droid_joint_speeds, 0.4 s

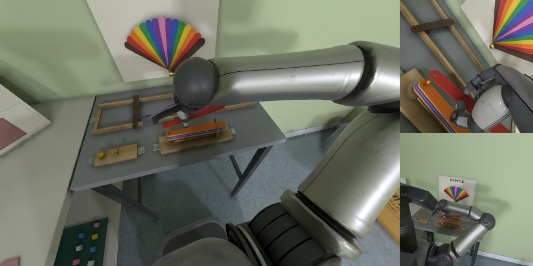R joints 154 48 61 130 -82 -73 77, 397 -76 91, 1 0 -100, 100 -2 1, 7, tips 15 25 90, 15 51 92, 6 37 53, -8 36 48. Torso joints 524. Base. Camera 120 -27 390, 58 -21 -79, -34 -94 0

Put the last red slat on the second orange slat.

[-0.04, 0.02, 0.06, 0.03, -0.03, -0.08, 0.10, 1.00, 0.000, 0.000, 0.000, 0.000, 0.000, 0.000, 0.000, 0.000, 0.000, 0.000, 0.000, 0.000, 0.001, 0.000, 0.000, 0.000]
